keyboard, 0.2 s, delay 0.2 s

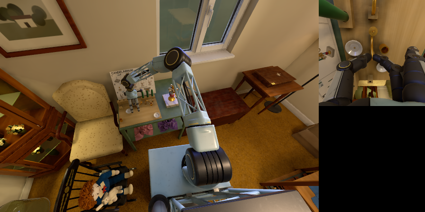R -251 893 680, 1 100 -4, 25 -4 -97, 1, tips 0 -13 176, 30 104 173, 0 12 177, -30 106 171. Base. Head -7 54. Camera 1741, 0 81 58, 100 0 0

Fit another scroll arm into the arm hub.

> d2 r18 w1 e1 x1 ring 0 -1 1
